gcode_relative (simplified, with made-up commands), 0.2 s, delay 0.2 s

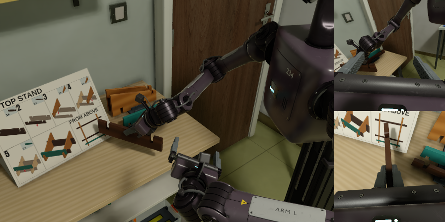R 594 -199 115, 65 -39 -66, -51 -86 1, 12. L 410 109 279, -26 -96 -11, -90 29 -32, 110. Base. Camera 587 757 904, -12 -80 -59, -99 14 0

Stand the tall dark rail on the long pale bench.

T1 G91 G1 X6.8 Y18.2 Z-5.6 A0.7 B0.1 C-4.4 S0.0
T2 G91 G1 X0.0 Y0.3 Z-0.1
